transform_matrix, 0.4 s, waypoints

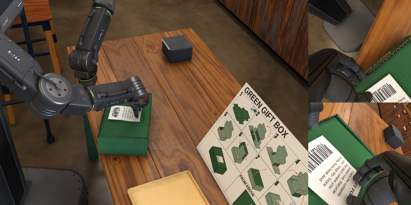R 497 3 872, 7 0 -100, -1 100 0, 24, tips 13 21 104, 20 58 105, 5 58 105, -8 34 56, -18 33 50. L 376 1 899, 70 1 -71, 71 2 70, 20, tips 13 -23 104, 20 -56 105, 5 -56 105, -9 -34 55, -18 -32 50. Base. Camera 604 -988 1759, -4 76 -64, 100 7 3
right matrix: -0.997 -0.012 0.071 0.497 -0.012 1.000 0.001 0.003 -0.071 0.000 -0.997 0.872; gripper: 0.024; thumb: 0.013 0.021 0.104; index: 0.020 0.058 0.105; middle: 0.005 0.058 0.105; ring: -0.008 0.034 0.056; little: -0.018 0.033 0.050
left matrix: -0.020 0.714 0.700 0.376 1.000 0.016 0.013 0.001 -0.002 0.700 -0.714 0.899; gripper: 0.020; thumb: 0.013 -0.023 0.104; index: 0.020 -0.056 0.105; middle: 0.005 -0.056 0.105; ring: -0.009 -0.034 0.055; little: -0.018 -0.032 0.050
base: 0.000 0.000 0.000

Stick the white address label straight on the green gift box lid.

right matrix: -0.997 -0.013 0.073 0.498 -0.013 1.000 0.000 0.002 -0.073 -0.001 -0.997 0.868; gripper: 0.027; thumb: 0.011 0.019 0.104; index: 0.020 0.061 0.106; middle: 0.005 0.059 0.105
left matrix: -0.186 0.755 0.629 0.374 0.982 0.160 0.099 0.012 -0.025 0.636 -0.771 0.903; gripper: 0.022; middle: 0.005 -0.057 0.105; ring: -0.009 -0.034 0.056
base: 0.000 0.000 -0.001
